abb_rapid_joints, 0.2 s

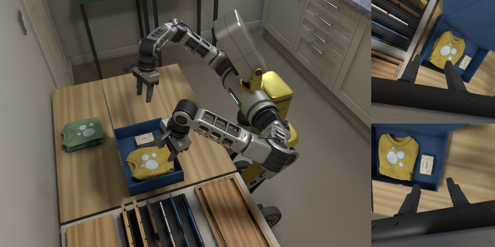R joints 131 24 -100 78 -62 91 33, 481 -82 224, 23 11 -97, 37 -93 -2, 53. L joints 136 47 -106 83 -62 92 54, 483 238 236, 27 -19 -94, 24 -94 26, 48. Torso joints 232. Base. Camera 628 894 1052, -22 -66 -71, -94 33 -2
T_ROB_R: MoveAbsJ [130.8,23.8,-100.3,78.4,-61.9,91.2,33.0], vmax, fine, tool0;
T_ROB_R: g_MoveTo 53.1;
T_ROB_L: MoveAbsJ [135.6,46.6,-105.5,83.1,-62.2,92.3,53.8], vmax, fine, tool0;
T_ROB_L: g_MoveTo 47.9;
Set_torso [231.5];
Set_base [0.0,0.0,0.0];

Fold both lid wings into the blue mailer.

T_ROB_R: MoveAbsJ [130.8,24.2,-99.0,76.5,-62.4,92.1,26.1], vmax, fine, tool0;
T_ROB_L: MoveAbsJ [135.9,45.7,-105.7,80.5,-61.4,92.9,43.4], vmax, fine, tool0;
T_ROB_L: g_MoveTo 50.9;
Set_base [-0.2,0.0,0.0];
